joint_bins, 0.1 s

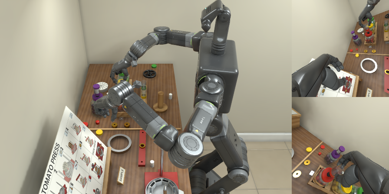R joints 77 33 -74 113 49 -87 66, 475 -67 224, 0 0 -100, 99 15 0, 23, tips 15 28 124, 24 67 125, 6 66 125, -10 42 56, -22 42 51. L joints 89 79 -68 111 99 -73 -1, 418 331 333, 0 0 -100, -82 57 0, 26, tips 14 -26 124, 24 -67 125, 6 -67 125, -10 -40 66, -22 -39 60. Torso joints 387. Base. Camera 111 1220 1191, 13 -77 -63, -99 -17 0

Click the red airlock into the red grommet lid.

127 129 128 129 127 129 129 22 128 128 128 128 128 128 128 128 128 128 128 128 128 128 128 128 128 128 128 128 128 128 70 128 128 128 128 128 128 128 128 128 128 128 128 128 128 128 128 128 128 128
